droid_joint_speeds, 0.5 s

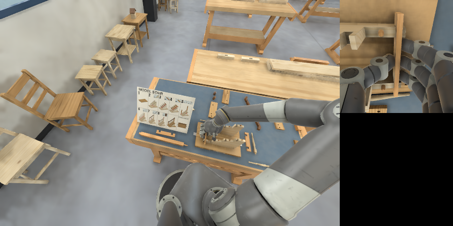R joints 17 48 46 126 -68 36 -49, 427 198 55, -5 10 -99, -40 91 11, 2, tips 0 -13 175, 30 12 177, 0 12 178, -30 13 177. Torso joints 873. Base. Camera -5 200 869, 42 33 -84, 62 -78 0

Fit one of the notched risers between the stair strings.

[-0.03, 0.02, -0.04, 0.00, -0.03, -0.03, 0.04, 1.00, 0.000, 0.000, 0.000, 0.000, 0.000, 0.000, 0.000, 0.000, 0.000, 0.000, 0.000, 0.000, 0.000, 0.000, 0.000, 0.000]
